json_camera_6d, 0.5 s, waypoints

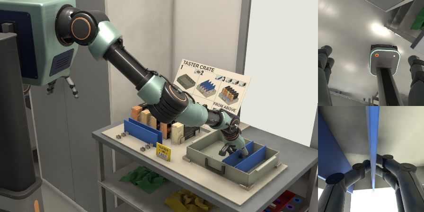R 320 197 1528, 34 61 72, -73 -32 61, 0, tips 0 -6 144, 12 8 146, -12 9 147. L -465 -61 1848, -1 92 39, 93 15 -33, 126, tips 0 75 145, 12 -74 147, -12 -74 147. Base. Camera 843, 1 -92 -40
{"right": {"position": [0.320, 0.197, 1.528], "rotation": [-0.598, 0.727, -0.337, -0.728, -0.317, 0.608], "gripper": 0.000, "thumb": [0.000, -0.006, 0.144], "index": [0.012, 0.008, 0.146], "middle": [-0.012, 0.009, 0.147]}, "left": {"position": [-0.465, -0.061, 1.848], "rotation": [0.363, -0.362, 0.859, 0.932, 0.154, -0.329], "gripper": 0.126, "thumb": [0.000, 0.075, 0.145], "index": [0.012, -0.074, 0.147], "middle": [-0.012, -0.074, 0.147]}, "base": [0.000, 0.000, 0.000]}

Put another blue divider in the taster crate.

{"right": {"position": [0.320, 0.181, 1.521], "rotation": [-0.599, 0.725, -0.338, -0.716, -0.296, 0.632], "gripper": 0.008, "thumb": [0.000, -0.012, 0.145], "index": [0.012, 0.013, 0.146], "middle": [-0.012, 0.014, 0.147]}, "left": {"position": [-0.465, -0.061, 1.848], "rotation": [0.364, -0.369, 0.855, 0.931, 0.150, -0.331], "gripper": 0.126, "thumb": [0.000, 0.075, 0.145], "index": [0.012, -0.074, 0.147], "middle": [-0.012, -0.074, 0.147]}, "base": [-0.001, 0.000, 0.000]}
